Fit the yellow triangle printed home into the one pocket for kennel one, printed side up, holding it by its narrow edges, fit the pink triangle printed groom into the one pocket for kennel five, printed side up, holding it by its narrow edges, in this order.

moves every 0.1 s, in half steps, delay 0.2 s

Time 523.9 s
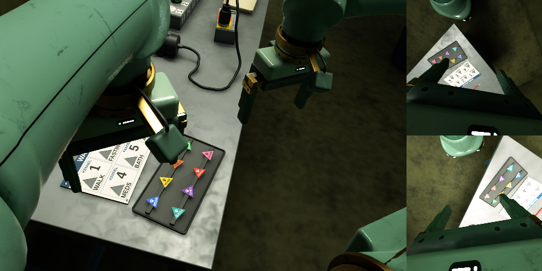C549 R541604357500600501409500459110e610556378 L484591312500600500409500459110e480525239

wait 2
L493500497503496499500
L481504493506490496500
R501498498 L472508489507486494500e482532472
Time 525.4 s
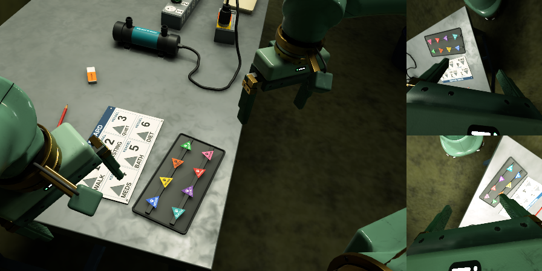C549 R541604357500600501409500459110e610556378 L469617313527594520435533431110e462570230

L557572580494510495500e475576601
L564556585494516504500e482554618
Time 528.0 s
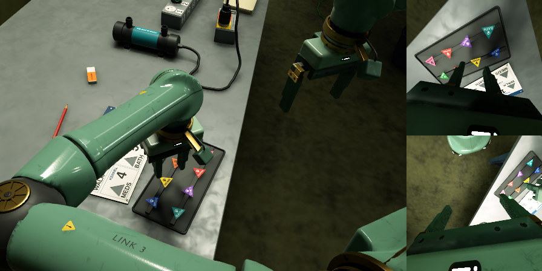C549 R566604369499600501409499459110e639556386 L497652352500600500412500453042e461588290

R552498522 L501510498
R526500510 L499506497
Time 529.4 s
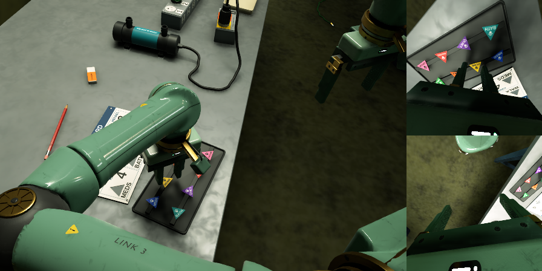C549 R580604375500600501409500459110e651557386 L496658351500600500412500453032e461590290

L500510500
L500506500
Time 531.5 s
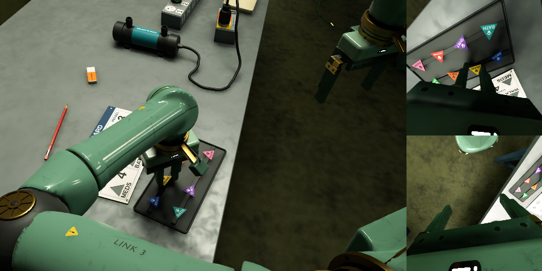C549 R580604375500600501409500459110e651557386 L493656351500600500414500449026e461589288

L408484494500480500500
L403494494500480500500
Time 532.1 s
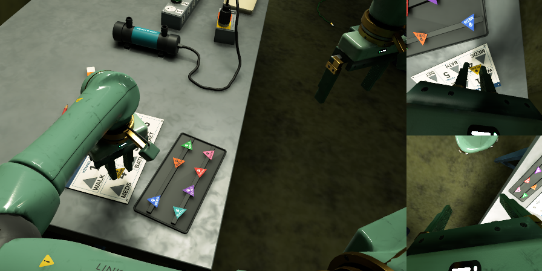C549 R580604375500600501409500459110e651557386 L466653349501600499426500433026e457587279

L470520499499492502500
L487516500
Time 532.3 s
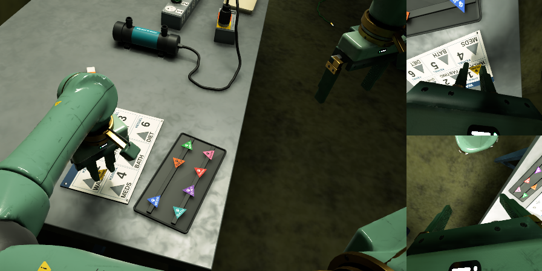C549 R580604375500600501409500459110e651557386 L458656349501600500430500428026e457588278

L497510501
L501506498
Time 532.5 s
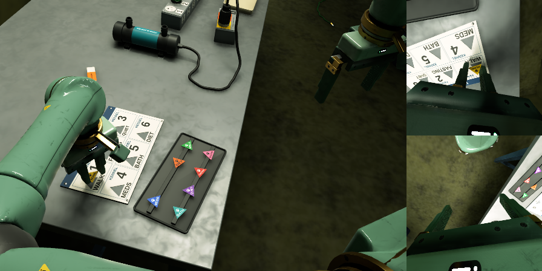C549 R580604375500600501409500459110e651557386 L456658349500600499431500427026e458589278

L501504498
hold
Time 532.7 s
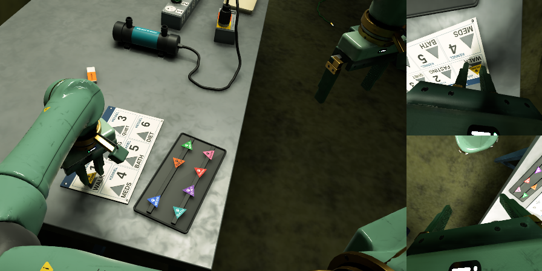C549 R580604375500600501409500459110e651557386 L456659349500600500431499427026e458589278

hold
hold
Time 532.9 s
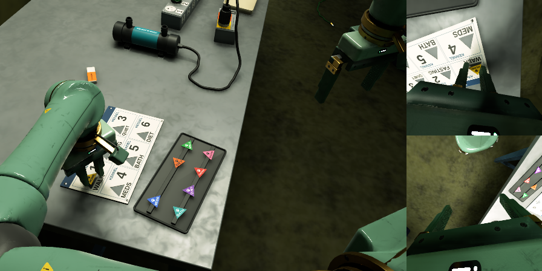C549 R580604375500600501409500459110e651557386 L456659349500600500431499427026e458589278

hold
hold
L501498498
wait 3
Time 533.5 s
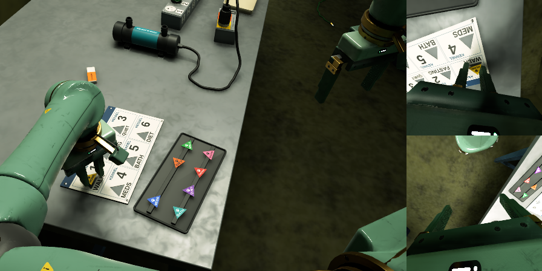C549 R580604375500600501409500459110e651557386 L456659349500600500431499427026e458589278

L499504497
L498510495
L498510495
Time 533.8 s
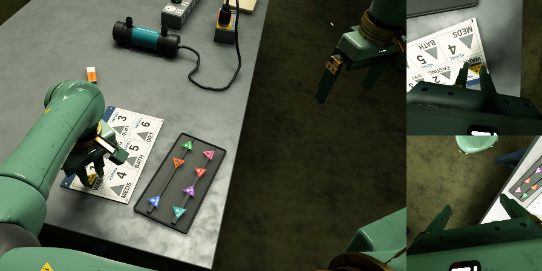C549 R580604375500600501409500459110e651557386 L456659348500600499431499427026e458589278

L499508497
L500506500
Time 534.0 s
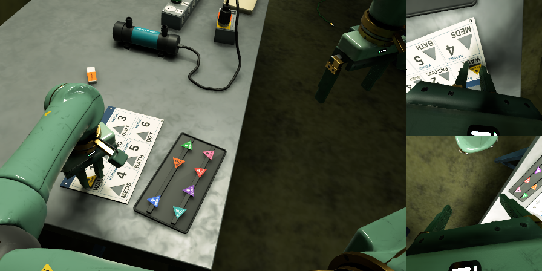C549 R580604375500600501409500459110e651557386 L456660348500600499431499427026e458590278

L500506500
hold
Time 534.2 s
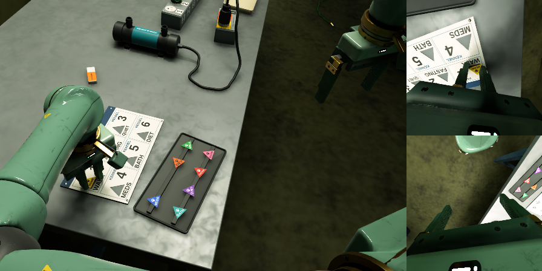C549 R580604375500600501409500459110e651557386 L456661348500600499431499427026e458590278

hold
hold
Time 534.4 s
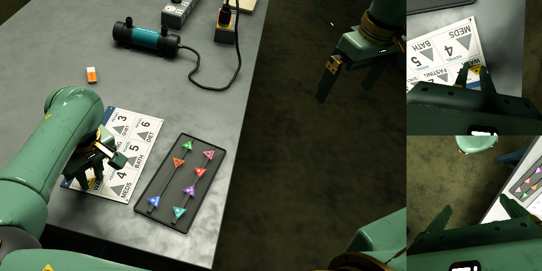C549 R580604375500600501409500459110e651557386 L456662348500600499431499427026e458590278

hold
L501498498503500499510
L501498498503500499505
L502498501500500500500
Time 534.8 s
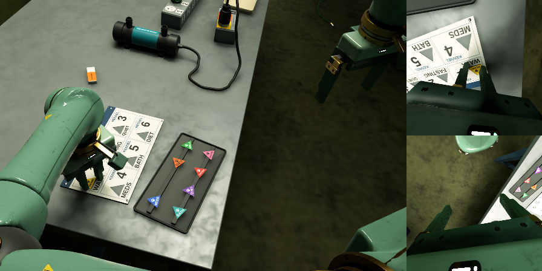C549 R580604375500600501409500459110e651557386 L456662348500600500431500427036e458590278

L503498504
L506498505
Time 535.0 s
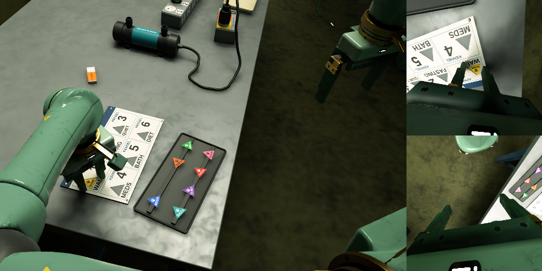C549 R580604375500600501409500459110e651557386 L456662348500600500431500427031e458590278

hold
hold
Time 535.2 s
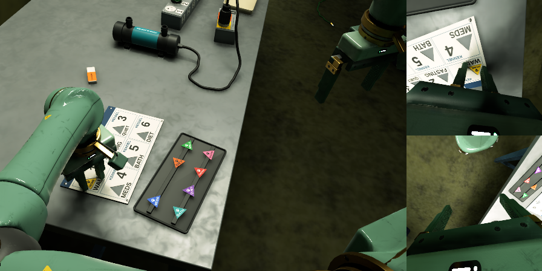C549 R580604375500600501409500459110e651557386 L456662349500600500431500427031e458590278

L500496500
L500494500
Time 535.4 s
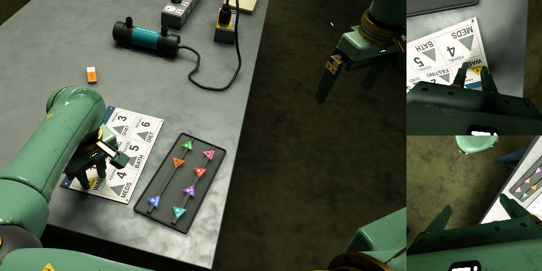C549 R580604375500600501409500459110e651557386 L456662349500600500431500427031e458590278

hold
hold
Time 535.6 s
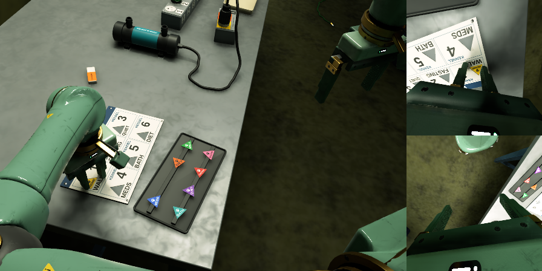C549 R580604375500600501409500459110e651557386 L456661349500600500431500427031e458590278

hold
L508486502
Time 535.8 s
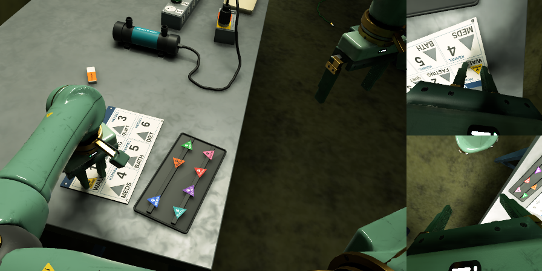C549 R580604375500600501409500459110e651557386 L456661349500600500431500427031e458590278

L520472505500500500511
L542466513
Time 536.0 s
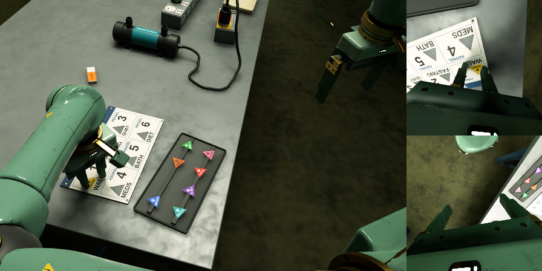C549 R580604375500600501409500459110e651557386 L457660349500600500431500427031e458590278

L567468523500502500500
L584472528500504500500
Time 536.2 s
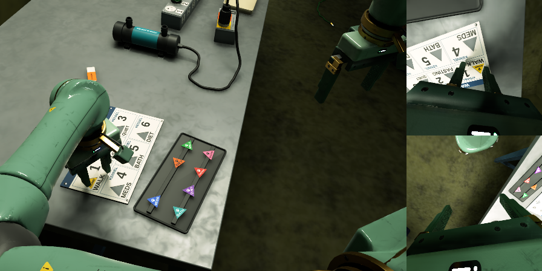C549 R580604375500600501409500459110e651557386 L463655351500600500431500427042e458588279

L592480530
L596486532500502500500
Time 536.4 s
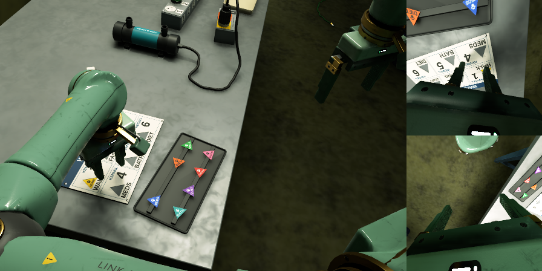C549 R580604375500600501409500459110e651557386 L473653355500600500430500428042e459587283

L597490533500504500500
L598494535
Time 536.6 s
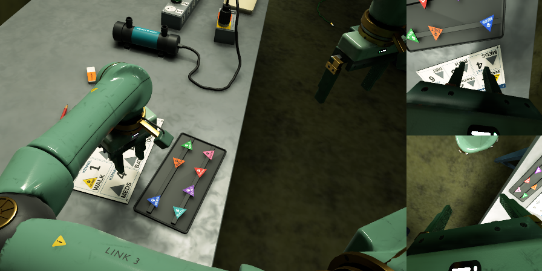C549 R580604375500600501409500459110e651557386 L483652358500600500430500429042e460587289

L599498533500502500500
L597500533500504500500
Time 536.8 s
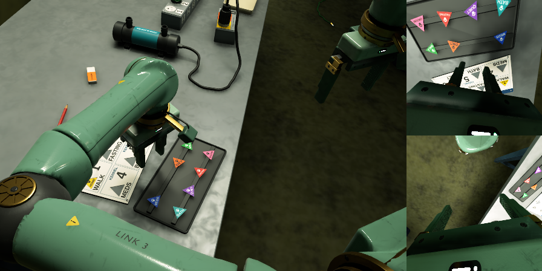C549 R580604375500600501409500459110e651557386 L491651361500600500429500430042e463587296

L595504533
L586508529
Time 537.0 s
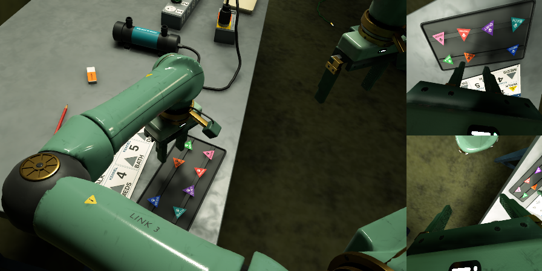C549 R580604375500600501409500459110e651557386 L505651366500600500428500431042e467587303

L574510526501502498500
L553512518
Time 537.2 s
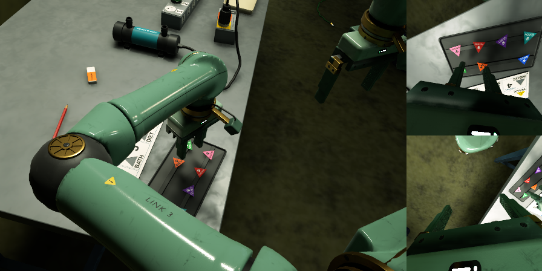C549 R580604375500600501409500459110e651557386 L512652369499600500428500431042e472587310

L535514510500502500500
L518514504
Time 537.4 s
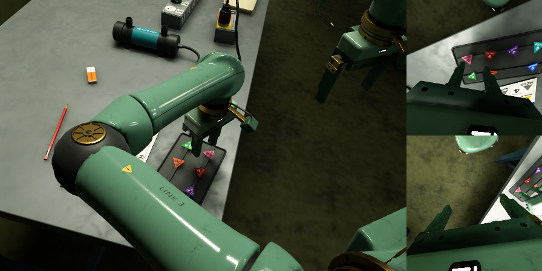C549 R580604375500600501409500459110e651557386 L518654371500600500427500431042e476588314

L504510502
L500506500
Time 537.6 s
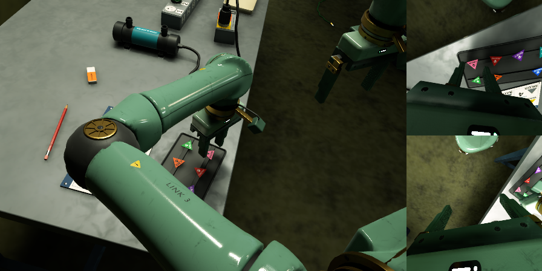C549 R580604375500600501409500459110e651557386 L520656372500600500427499432042e477589315

hold
L501500498
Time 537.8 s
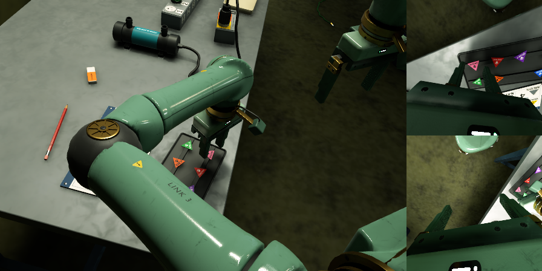C549 R580604375500600501409500459110e651557386 L520656372500600500427500432042e478589315

L501500498
hold
hold
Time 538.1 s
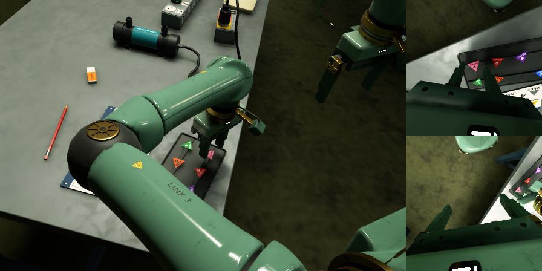C549 R580604375500600501409500459110e651557386 L520656372500600500427500432042e478590315

L501506503500500500497
L503514504500500500496
L505514504
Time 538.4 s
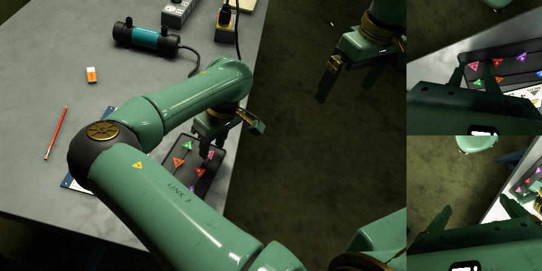C549 R580604375500600501409500459110e651557386 L520657372500600500427500432040e478590315

L503512504501500498497
L500512500
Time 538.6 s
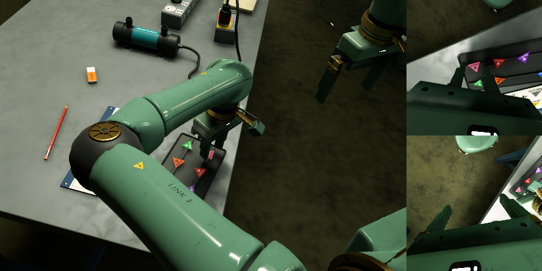C549 R580604375500600501409500459110e651557386 L521659372500600500427500432038e479591316

L499510497500500500497
hold
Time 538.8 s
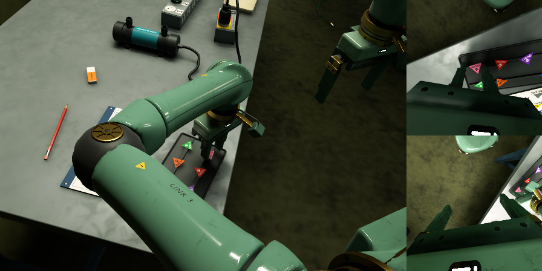C549 R580604375500600501409500459110e651557386 L521660373501600500427500432035e479592316

hold
hold
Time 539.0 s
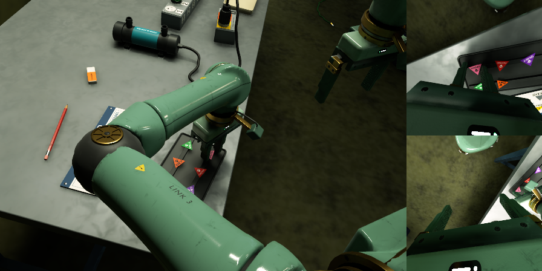C549 R580604375500600501409500459110e651557386 L521661373500600500427500432032e479592316

L500498500500500500497
L502498501500500500496
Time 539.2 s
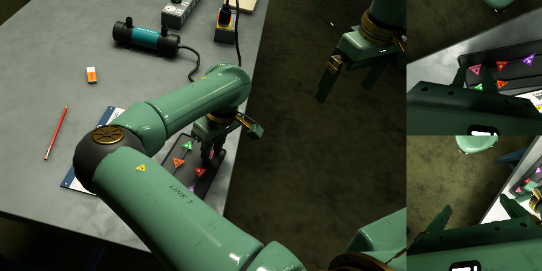C549 R580604375500600501409500459110e651557386 L521661373500600500427500432029e479592316

hold
L501498498500500500497
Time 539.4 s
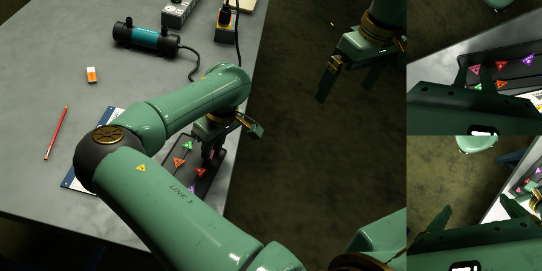C549 R580604375500600501409500459110e651557386 L521661373500600499427500432028e479592316

hold
hold
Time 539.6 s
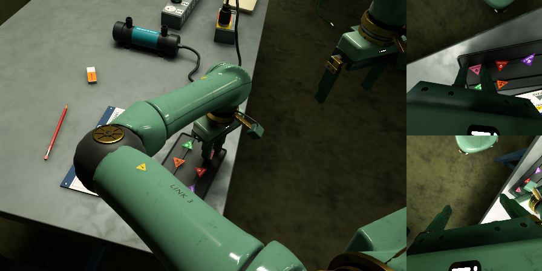C549 R580604375500600501409500459110e651557386 L521661373500600499427500432026e479592316

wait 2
L495486497
L486474496
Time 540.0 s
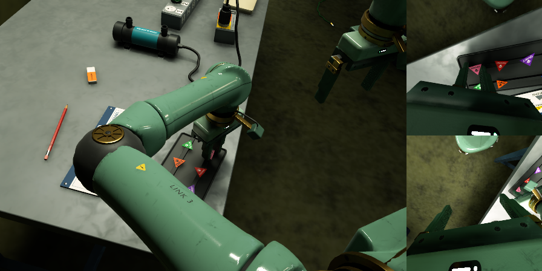C549 R580604375500600501409500459110e651557386 L521661373500600499427500432026e479592316

L460466492500498500500
L433468486500496500500
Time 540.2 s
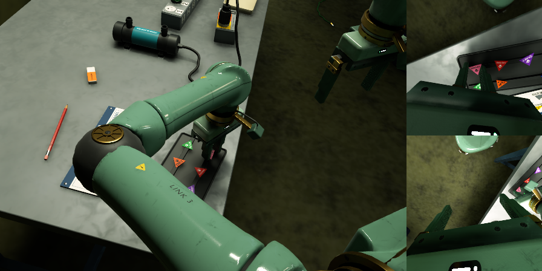C549 R580604375500600501409500459110e651557386 L519658372500600500427500432026e478590315

L409476482500496500500
L397488480500496500500
